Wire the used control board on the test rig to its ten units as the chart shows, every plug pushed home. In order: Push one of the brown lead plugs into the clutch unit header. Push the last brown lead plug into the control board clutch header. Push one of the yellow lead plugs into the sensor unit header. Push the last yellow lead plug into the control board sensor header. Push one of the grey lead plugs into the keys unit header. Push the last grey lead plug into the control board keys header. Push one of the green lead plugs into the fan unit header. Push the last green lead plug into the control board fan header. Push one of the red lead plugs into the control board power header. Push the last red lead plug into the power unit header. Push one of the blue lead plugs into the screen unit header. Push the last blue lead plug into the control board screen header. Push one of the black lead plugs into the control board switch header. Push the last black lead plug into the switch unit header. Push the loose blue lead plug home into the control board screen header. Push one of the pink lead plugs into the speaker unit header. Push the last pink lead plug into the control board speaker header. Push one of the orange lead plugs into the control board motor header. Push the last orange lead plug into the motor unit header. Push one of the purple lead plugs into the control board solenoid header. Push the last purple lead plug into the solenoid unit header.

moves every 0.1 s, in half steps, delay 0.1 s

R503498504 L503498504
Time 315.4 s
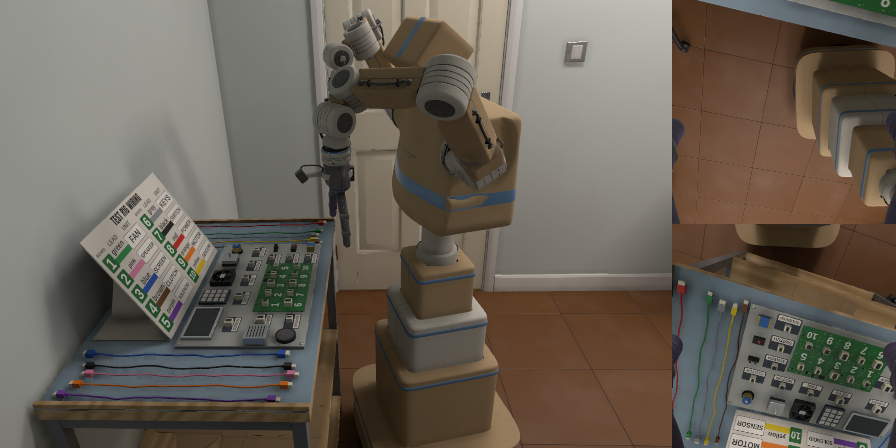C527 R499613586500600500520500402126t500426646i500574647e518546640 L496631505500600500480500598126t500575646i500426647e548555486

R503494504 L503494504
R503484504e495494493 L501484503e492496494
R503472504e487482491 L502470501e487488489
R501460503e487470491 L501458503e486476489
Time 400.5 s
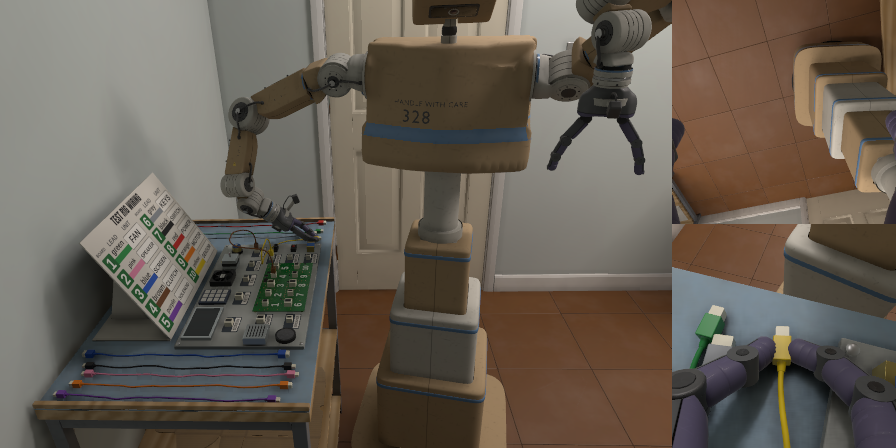C527 R475693608575564514519500402005t500488646i500509646e435597616 L617592477500600500404500527126t500575646i500426647e659520511

R496458500500496500500t500529483i500461472
R485438499500484500500t500524487i500467480
R473424496500472500500t500518492i500475487
R461412490498458499500t500520490i500472484
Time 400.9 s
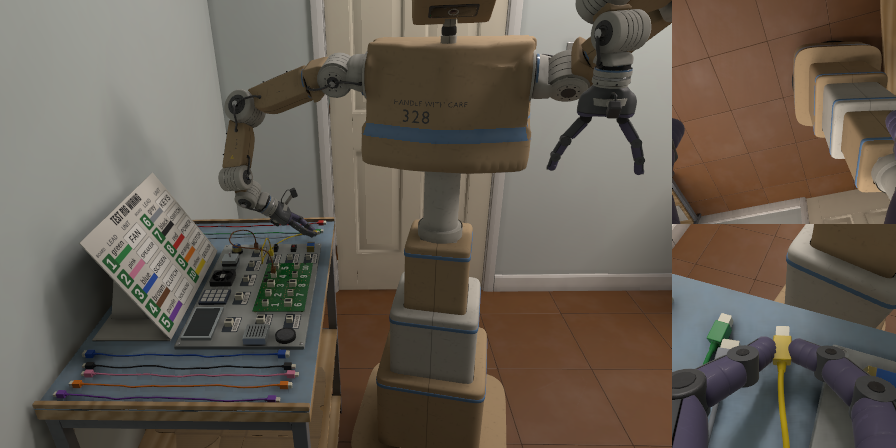C527 R473686608574565518523500403005t500488646i500509646e432590616 L617592477500600500404500527126t500575646i500426647e659520511

R452410485499450502500t500523488i500468480
R450424480493448514500t500526485i500464476
R454444475483452525500t500529483i500461472
R458462473475458532500t500528484i500462474
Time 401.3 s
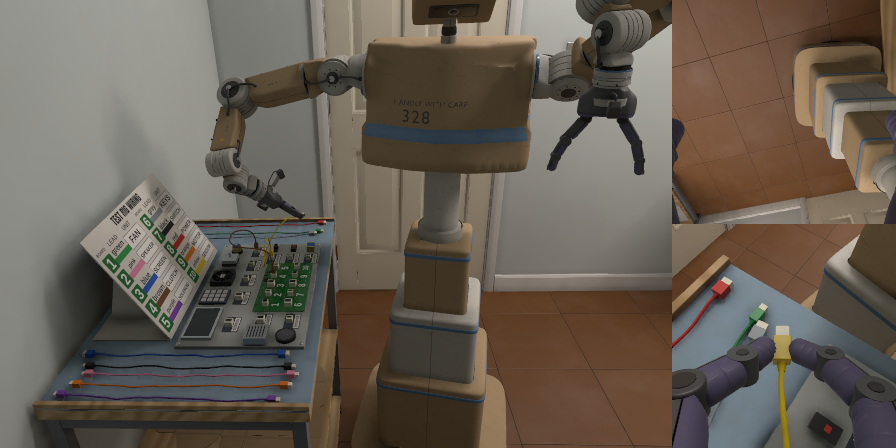C527 R462669605562568538553500415005t500488646i500509646e429582612 L617592477500600500404500527126t500575646i500426647e659520511

R463476471470462534500t500522488i500469481
R464486469465464534500t500517492i500476487
R468492471462468533500t500520490i500472484
R469494472458468531500t500523488i500468480e509430518
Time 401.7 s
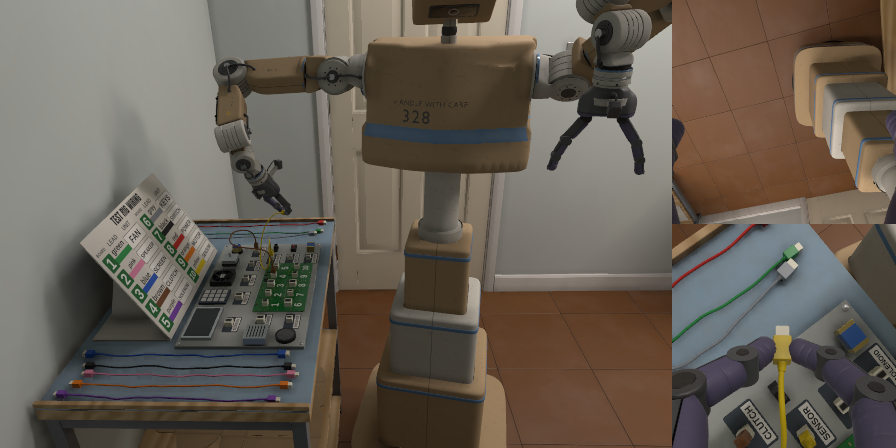C527 R453665598531588536575500434005t500488646i500510646e428568613 L617592477500600500404500527126t500575646i500426647e659520511

R472494471455468529500t500526486i500464476e514430520
R478496467454470526500t500529483i500460472e516434521
R484496463453472524500t500531481i500457468e517438520
R495498460450472520500
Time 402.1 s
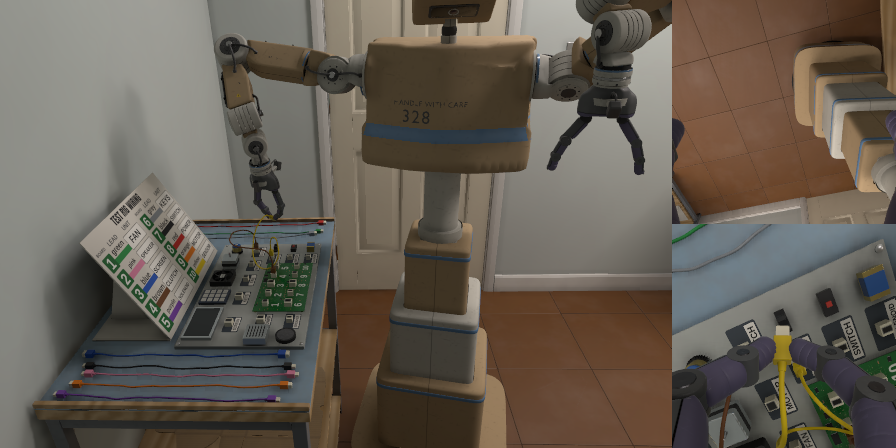C527 R446665591506599511588500453005t500488646i500510646e430554617 L617592477500600500404500527126t500575646i500426647e659520511

R507498459448472519500
R520498459446472518500
R531498459446472516500
R539498461445472513500
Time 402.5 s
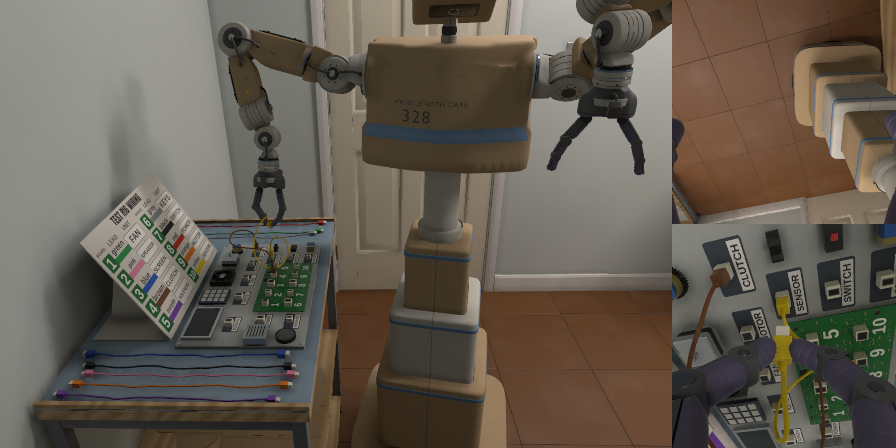C527 R447665581494597476596499472005t500488646i500510646e433548622 L617592477500600500404500527126t500575646i500426647e659520511

R543502458446472511500
R550512453455478509500
R558528450469484505500
R554542457481490502500
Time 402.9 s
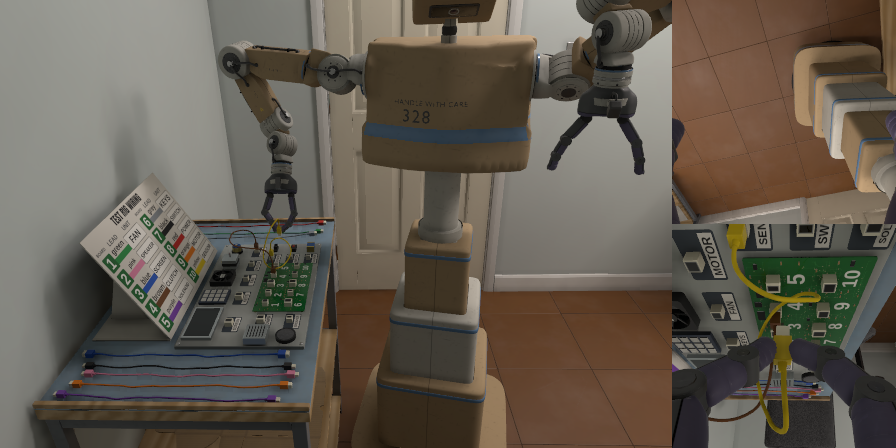C527 R455665571495582443600500490005t500488646i500510646e431562623 L617592477500600500404500527126t500575646i500426647e659520511

R542550474
R530546488t500526486i500463475
R520538496t500520490i500470482
R512520499t500514494i500478489
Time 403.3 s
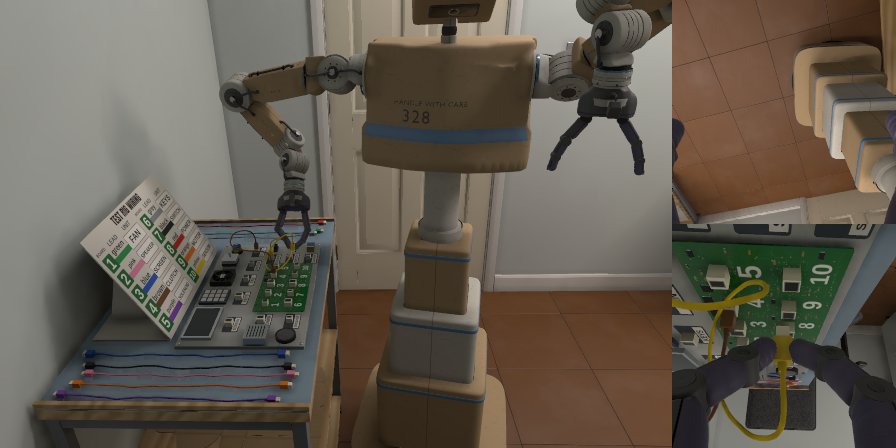C527 R464675564497577437600500495005t500488646i500510646e430581617 L617592477500600500404500527126t500575646i500426647e659520511

hold
Rt500515493
hold
R501498503
R501502503
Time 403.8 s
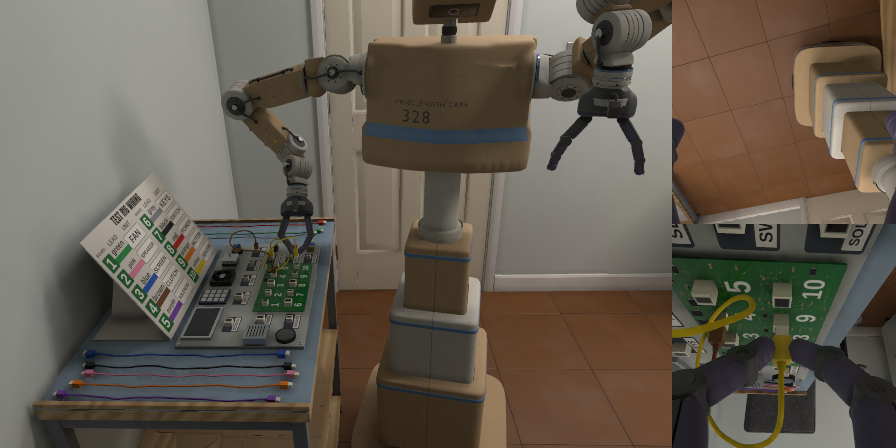C527 R465678564497577437600500494006t500487646i500510646e430585616 L617592477500600500404500527126t500575646i500426647e659520511

R501508503498498499500
R501510503498496499500
R501510503498496499500
R499508502
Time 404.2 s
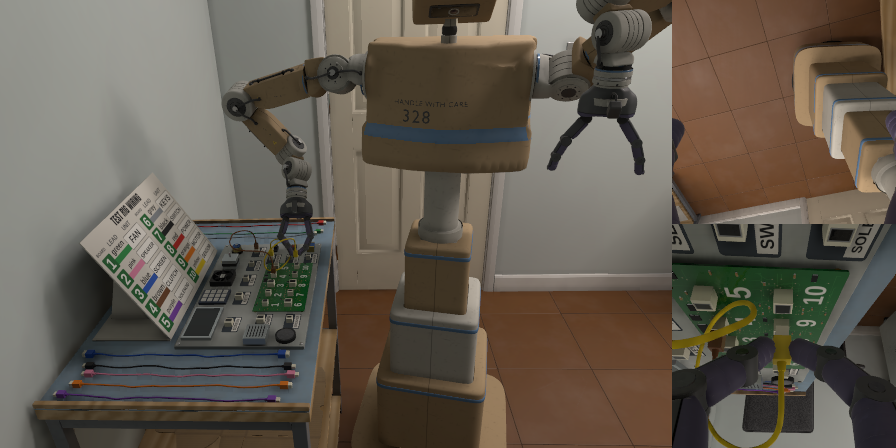C527 R465680564498577436600499496006t500487646i500510646e430586616 L617592477500600500404500527126t500575646i500426647e659520511

R502508501498498499500
R502510501
R502510501
R502508501
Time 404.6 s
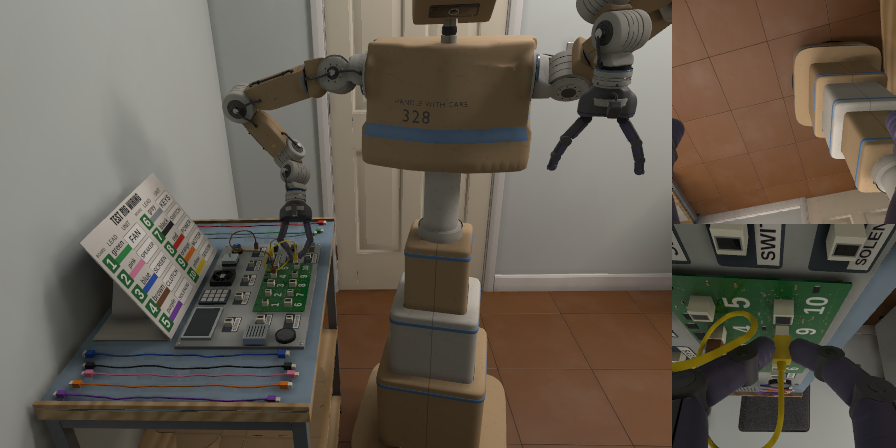C527 R464682564499576435600499497006t500487646i500510646e431587615 L617592477500600500404500527126t500575646i500426647e659520511

R504508502
R502508501
R500510500t500519491i500473485
R501512498t500522489i500469481
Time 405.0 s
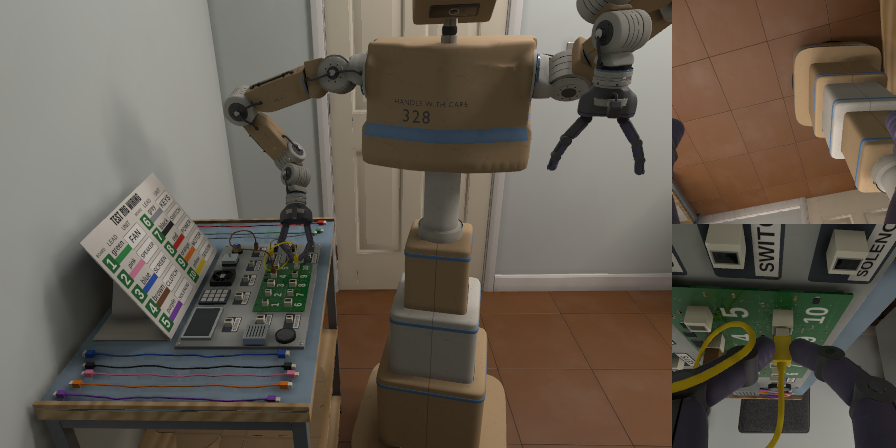C527 R464684564499576435600499497006t500487646i500510646e431589615 L617592477500600500404500527126t500575646i500426647e659520511

R501516498t500524487i500465478
R501518498t500527485i500462474
R501518498t500530482i500459471
Rt500531481i500458469
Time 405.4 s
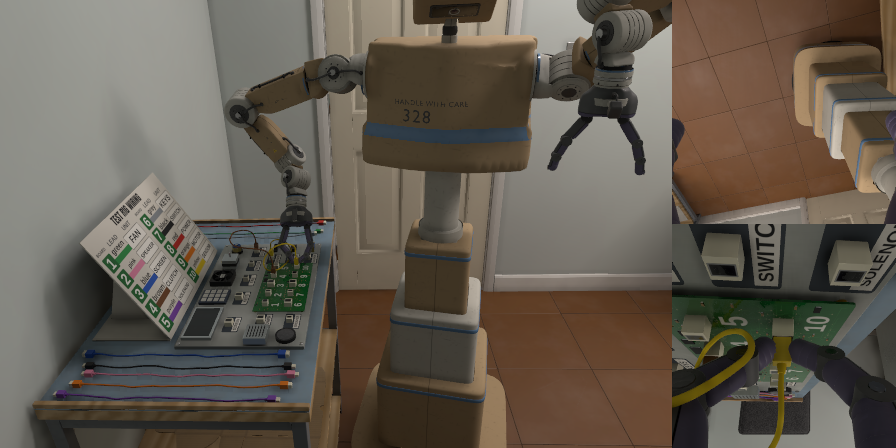C527 R464686564499576435600499497005t500488646i500509646e432591614 L617592477500600500404500527126t500575646i500426647e659520511

R502514501
R502510501
R501504503
R501500503
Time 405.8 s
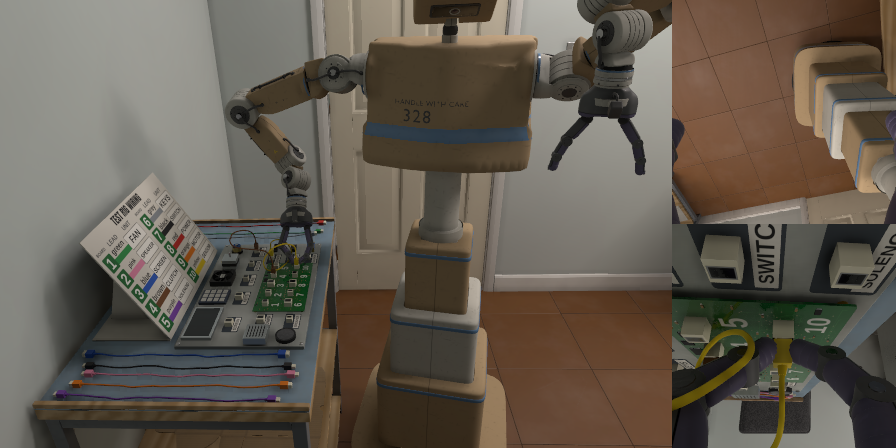C527 R464686564499576435600499497005t500488645i500509646e432591614 L617592477500600500404500527126t500575646i500426647e659520511

R501498503
R501498503
hold
hold
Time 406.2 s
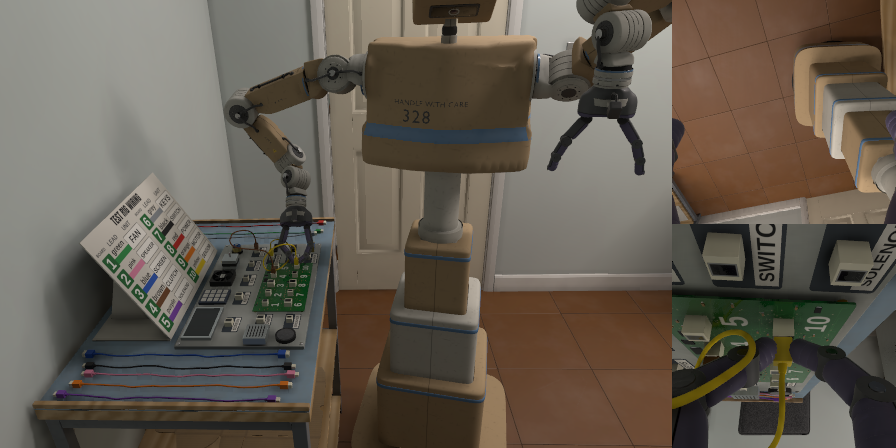C527 R464686564499576435600499497005t500488645i500510646e431590614 L617592477500600500404500527126t500575646i500426647e659520511

Rt500528484i500461473
Rt500513494i500480490
Rt500499500i500500501
Rt500497500i500502500
Rt500496500i500504500
Rt500492500i500509499
Rt500492500i500510499
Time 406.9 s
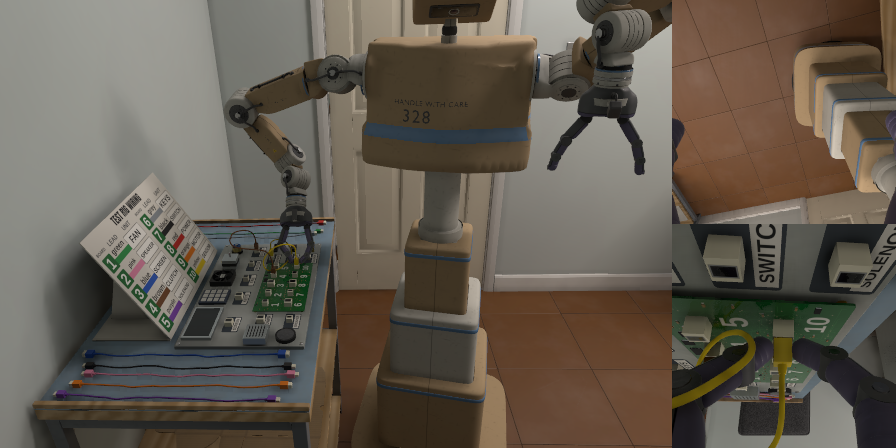C527 R464686564499576435600499497011t500485646i500513647e431590614 L617592477500600500404500527126t500575646i500426647e659520511

R502496501t500496500i500507500
hold
R502484510i500500501
R502468523
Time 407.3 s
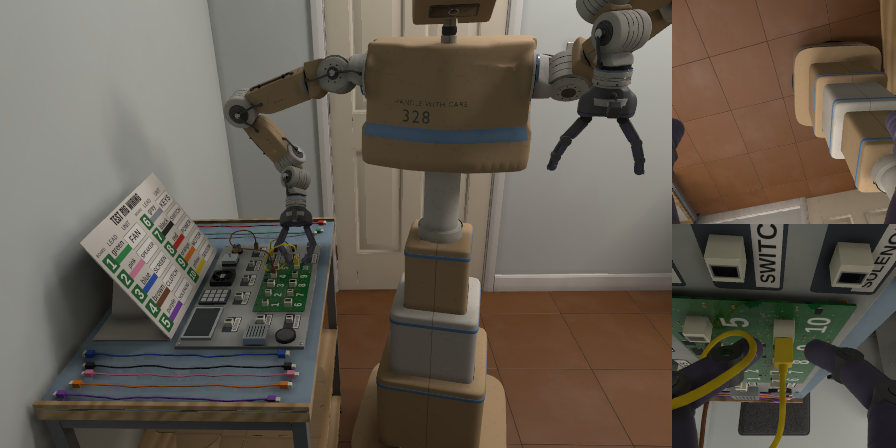C527 R464686564499576435600499497026t500478646i500521646e431590614 L617592477500600500404500527126t500575646i500426647e659520511

R502446532500496500500
R499426535500492500500
R495406529500480500500
R490386520497462501500
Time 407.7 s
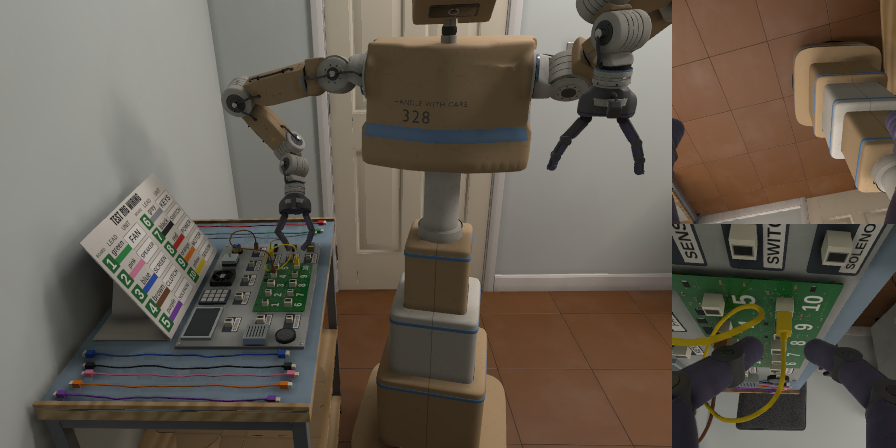C527 R464676569501577436600499500025t500479646i500521647e430580618 L617592477500600500404500527126t500575646i500426647e659520511

R473386523497448501500e532316544
R452406539498440499500
R433438556501436498500
R420468563503434499500
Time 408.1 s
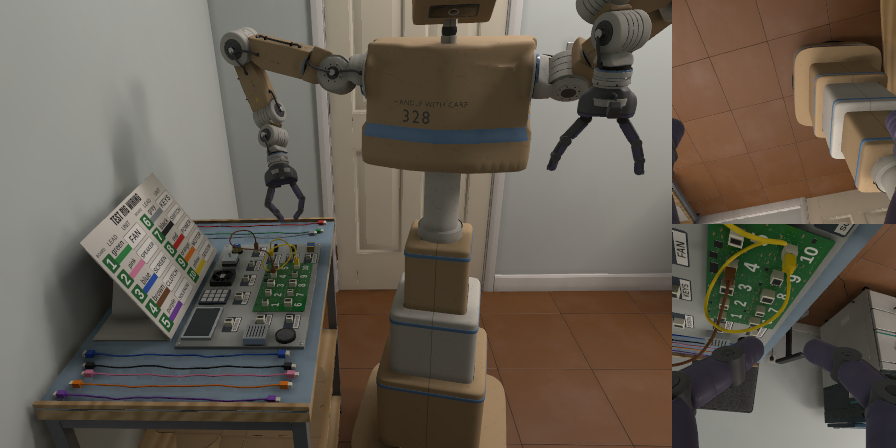C527 R459655575520576438595501532025t500479646i500520647e435547626 L617592477500600500404500527126t500575646i500426647e659520511

R416490562504436500500
R416494559509438504500
R421496557514442513500
R427496553516444521500
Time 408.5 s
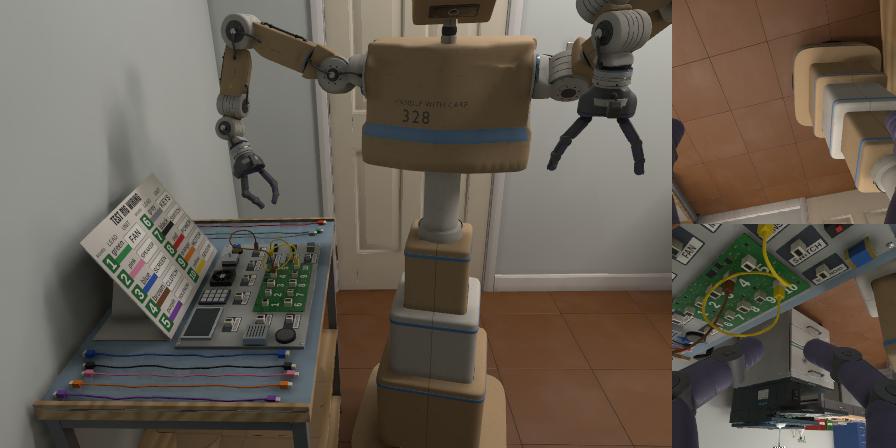C527 R442651588544578456571499571025t500479646i500520647e436541622 L617592477500600500404500527126t500575646i500426647e659520511

R430494553517446528500
R432494552517448533500
R431496555515450538500
R430496557513454542500
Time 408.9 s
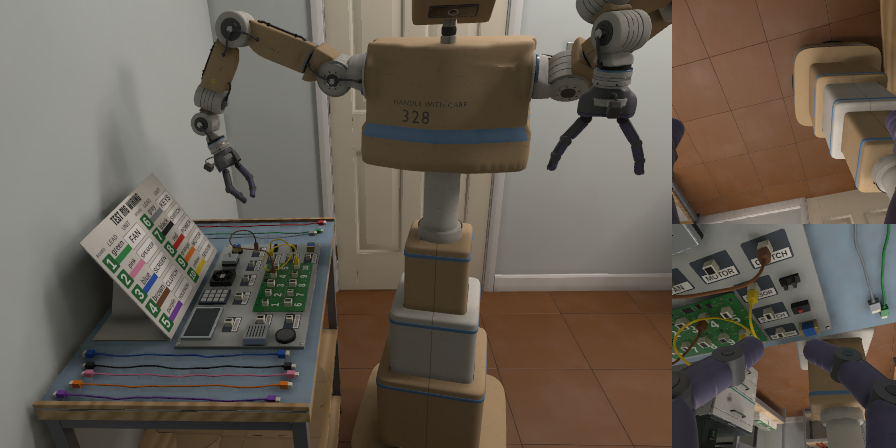C527 R427651599540590483539500592025t500479646i500520647e434537612 L617592477500600500404500527126t500575646i500426647e659520511

R428496561512460548500
R429498559509468554500
R420504554507478559500
R410512547505490563500
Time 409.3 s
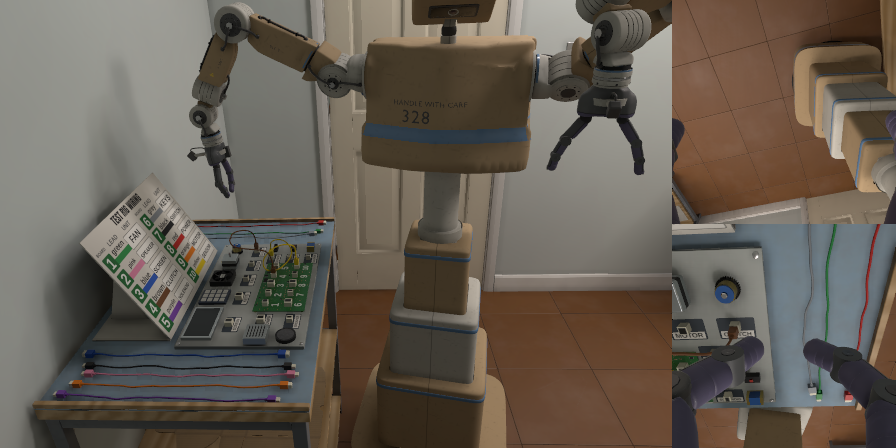C527 R411651612512599499511500599025t500479646i500520647e436533606 L617592477500600500404500527126t500575646i500426647e659520511

R403526535504498564500
R398536521504502564500
R398546513504502564500
R400558509502500563500
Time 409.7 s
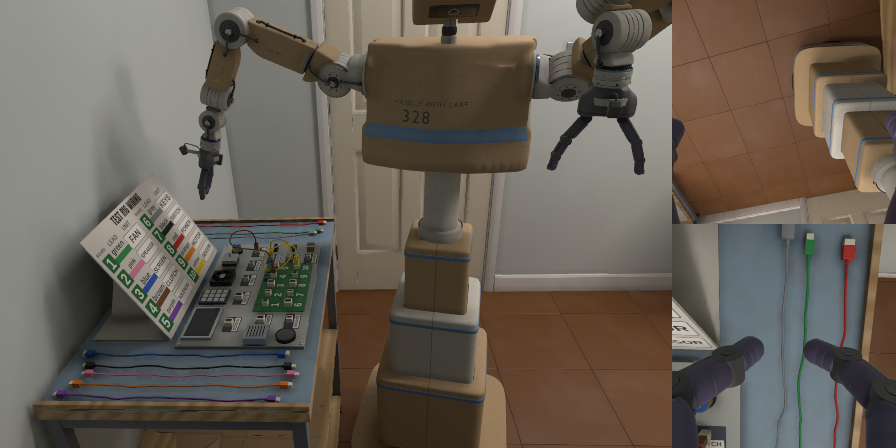C527 R389656619468595502506500600025t500479646i500520647e433538610 L617592477500600500404500527126t500575646i500426647e659520511

R411572505501500561500
R433582505501502552500
R455584505502502541500
R474576503500502531500
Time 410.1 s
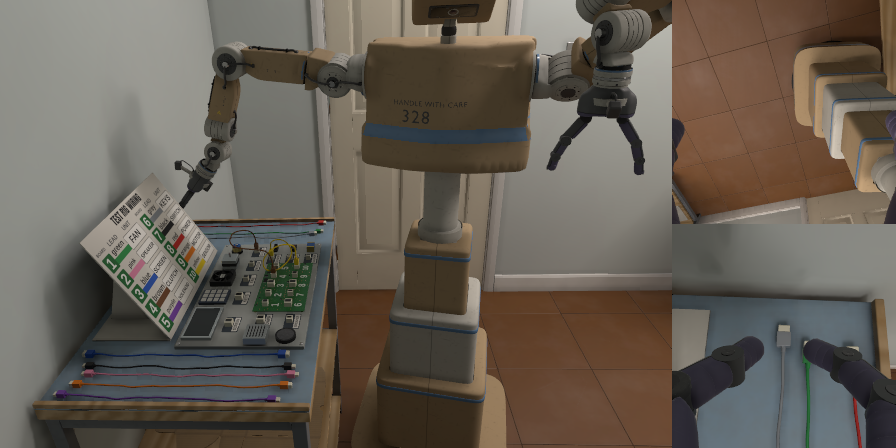C527 R369671620434575504506500600025t500479646i500520647e428562616 L617592477500600500404500527126t500575646i500426647e659520511

R484562501499500520500
R489546499499500511500
R496528500
hold
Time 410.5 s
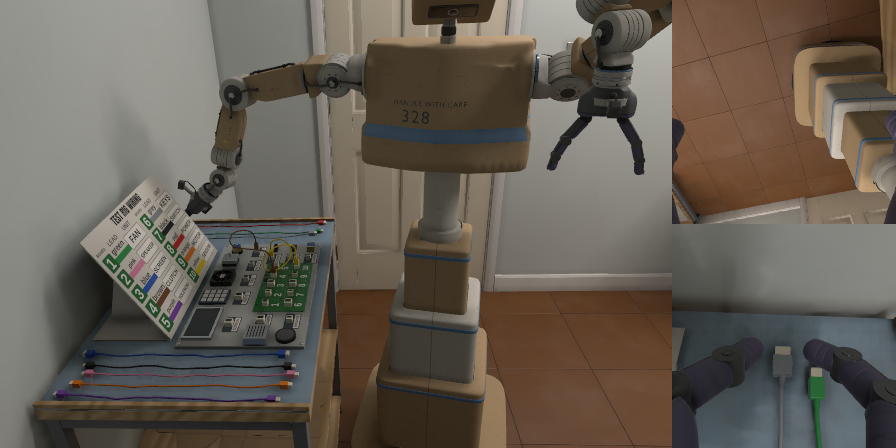C527 R364684621424565505506500600025t500479646i500520647e430581618 L617592477500600500404500527126t500575646i500426647e659520511

hold
hold
R503500499i500498499
R503504499t500506499i500490497
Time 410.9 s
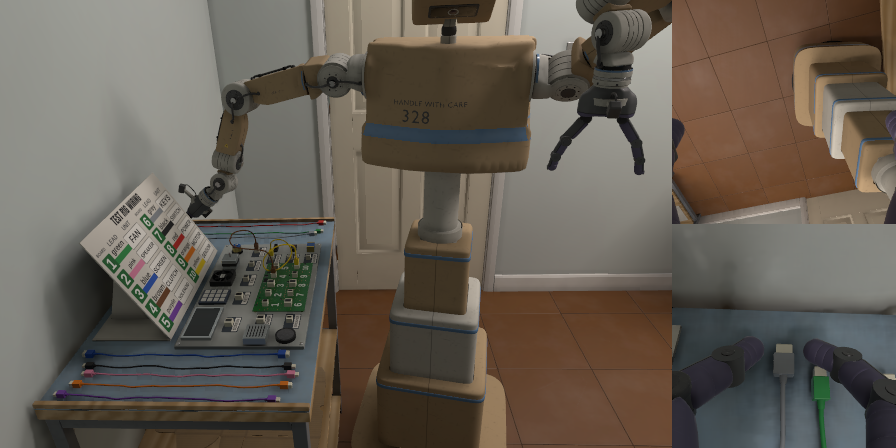C527 R363686621424564505506500600025t500479646i500520647e431584619 L617592477500600500404500527126t500575646i500426647e659520511

R503506499t500501500i500498499
R503508499t500507497i500488496
R503508499t500498501i500504502
R503508499
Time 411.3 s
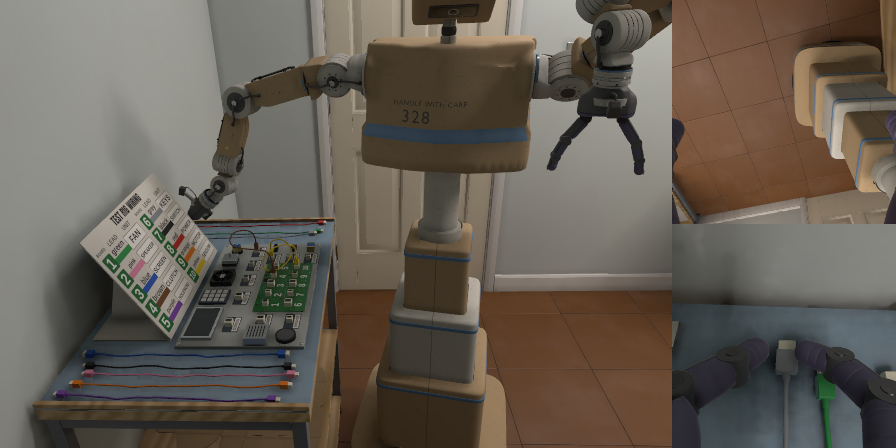C527 R363688620424564505506500600012t500484644i500513644e431586619 L617592477500600500404500527126t500575646i500426647e659520511

R504508500499498502500
R502508501
R502508501
R502508501
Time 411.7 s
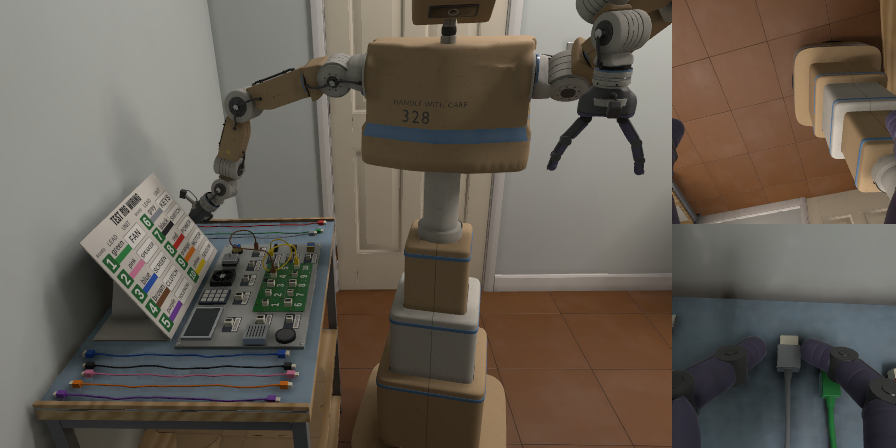C527 R363690620423564504505500600021t500480646i500518647e432589619 L617592477500600500404500527126t500575646i500426647e659520511

R502508501
R504508502
R504508502
R504496502i500501500
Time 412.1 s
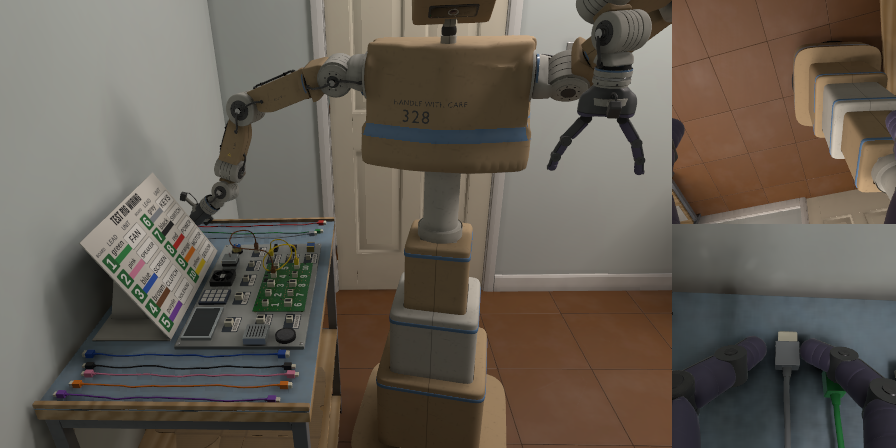C527 R363692620423563504505500600021t500480646i500518647e433591619 L617592477500600500404500527126t500575646i500426647e659520511

hold
Ri500502500
hold
hold
